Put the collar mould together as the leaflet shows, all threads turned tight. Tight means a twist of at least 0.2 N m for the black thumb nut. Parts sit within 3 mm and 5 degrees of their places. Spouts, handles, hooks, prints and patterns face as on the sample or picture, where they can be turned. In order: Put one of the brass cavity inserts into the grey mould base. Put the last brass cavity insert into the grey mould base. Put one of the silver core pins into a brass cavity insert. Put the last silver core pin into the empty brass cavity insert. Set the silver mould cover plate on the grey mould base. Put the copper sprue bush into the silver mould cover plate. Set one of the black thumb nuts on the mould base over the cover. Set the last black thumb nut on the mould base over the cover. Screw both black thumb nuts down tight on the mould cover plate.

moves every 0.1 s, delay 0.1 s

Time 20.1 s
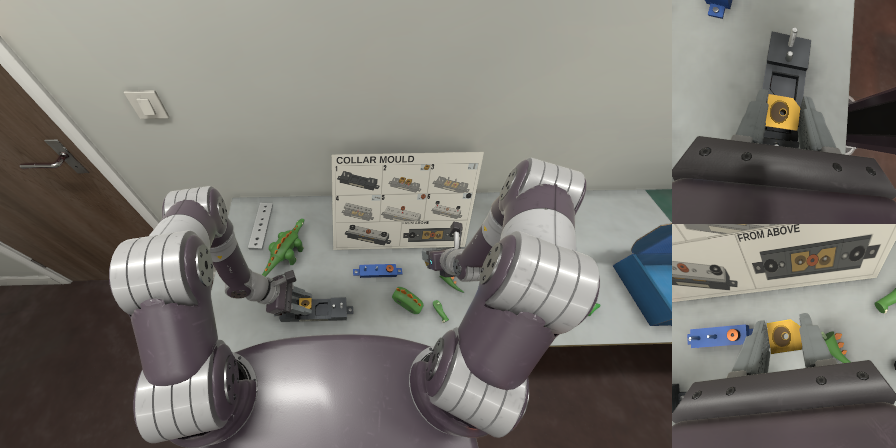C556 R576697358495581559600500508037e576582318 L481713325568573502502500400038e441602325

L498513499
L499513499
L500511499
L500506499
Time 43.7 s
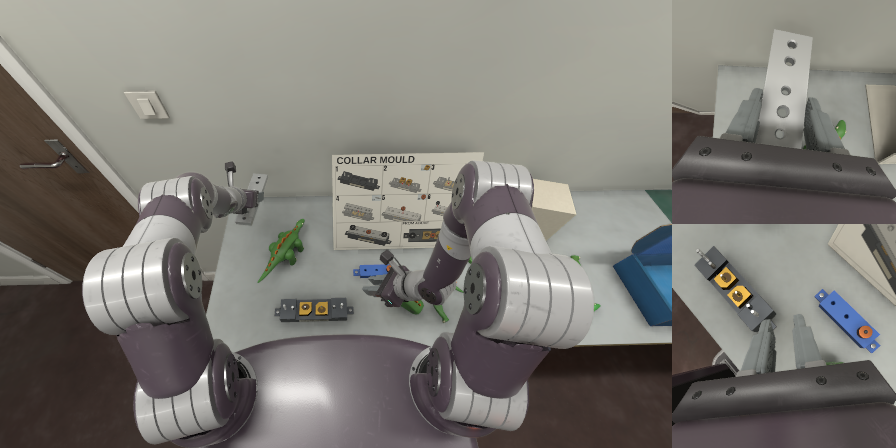C556 R528693332449578536557500582024e556579316 L435680405511571570599501484050e440590320

R556500507501514500500 L537488461500527499500
R557500507501515500500 L539496457500529499500
R557500507500515500500 L540498455500529499500
R556500506500515500500 L540498454500529499500
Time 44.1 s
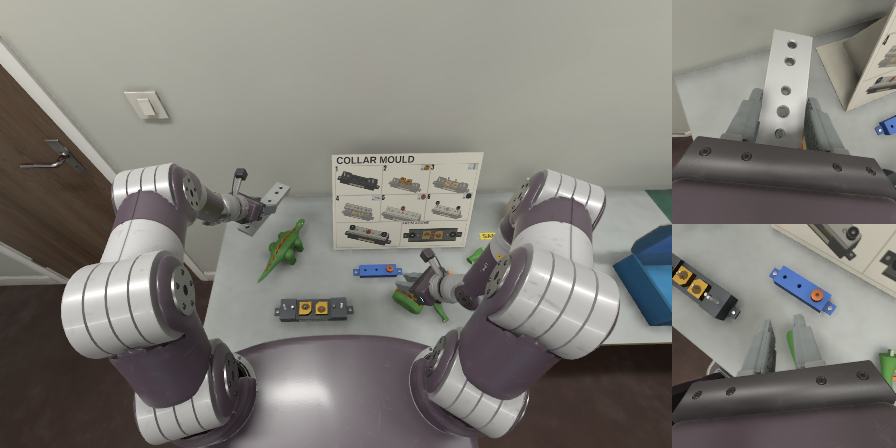C555 R552693334457577546573500568024e577579310 L451676389537571560585500448050e439579315

R557499506501515500500 L539498454500530499500
R557499506501515500500 L539499453499530499500
R557500506501515500500 L538499453499530499500
R557500506500515500500 L537498453500530499500
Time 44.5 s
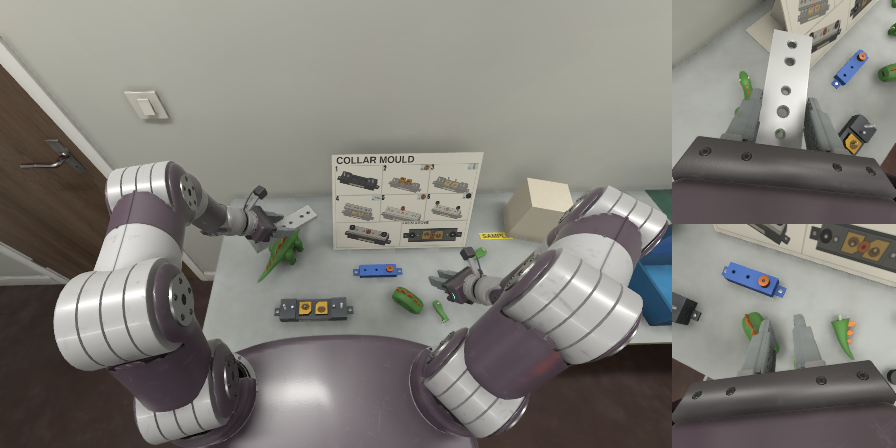C555 R577693337467576555586500551024e591580302 L467676369559571539555500417050e440575313

R558499506500515500500 L536499453500530499500
R557499506501514499500 L533506456500527499500
R557500506501514499500 L530515459500525499500
R556502505501515500500 L521527470500518499500
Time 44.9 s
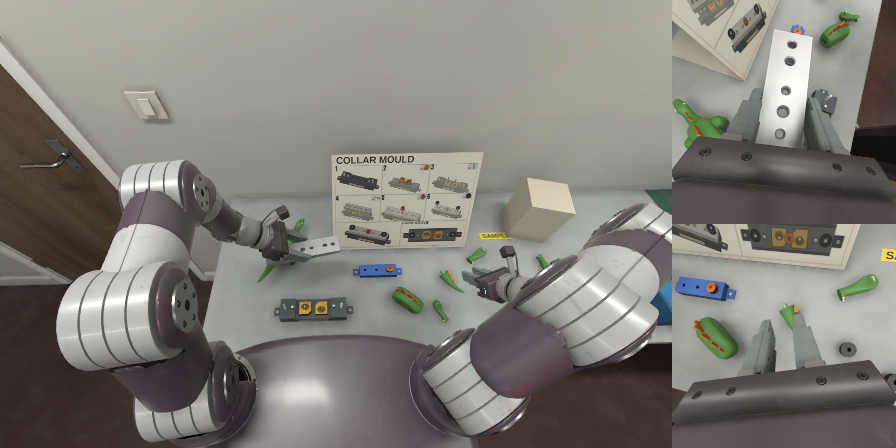C555 R602693340479576562595500532024e601581296 L482678350570571511516500401050e445574313

R554507505501514500500 L511537483500510500500
R545519504500512499500 L504540491500504500500
R533531502500509499500 L500535496
R518537500501506499500 L498526498500500500500
